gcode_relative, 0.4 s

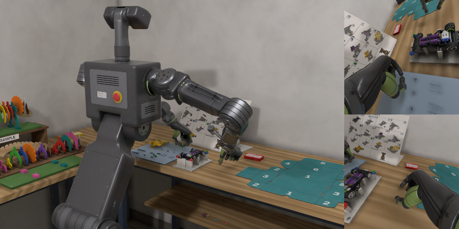R 341 -308 47, 20 48 -86, 98 -13 15, 17, tips 15 24 124, 15 70 125, 7 44 74, -10 40 66, -21 39 60. L 430 -28 34, 0 0 -100, -58 82 0, 0, tips 17 -35 107, 19 -54 108, 7 -44 63, -10 -41 57, -22 -41 52. Base. Camera -1182 -1092 664, 80 56 -23, 57 -82 0

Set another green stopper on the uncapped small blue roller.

T1 G91 G1 X0.0 Y-0.4 Z-0.1
T2 G91 G1 X-17.6 Y-65.2 Z19.4 A0.2 B-0.4 C0.4 S0.0
T2 M100 (ring) -0.4 -1.1 -1.0
T2 M100 (little) -0.4 -1.1 -0.9
